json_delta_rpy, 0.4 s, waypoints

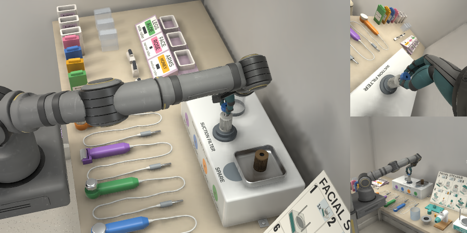R 589 0 98, 0 0 -100, -1 100 0, 19, tips 13 23 104, 18 55 105, 3 55 105. Base. Camera 248 -866 960, 17 70 -70, 97 -25 -1

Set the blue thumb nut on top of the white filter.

{"arm": {"position": {"x": 1.0, "y": 0.4, "z": -5.5}, "rotation": {"roll": 0.0, "pitch": 0.1, "yaw": 0.2}, "grip": 0.05, "thumb": {"thumb_x": 1.1, "thumb_y": 15.1, "thumb_z": -4.2}, "index": {"index_x": -0.4, "index_y": -10.6, "index_z": -3.1}, "middle": {"middle_x": 0.4, "middle_y": -4.8, "middle_z": -1.7}}, "base": {"forward": -0.1, "left": 0.0, "turn_left": 0.0}}
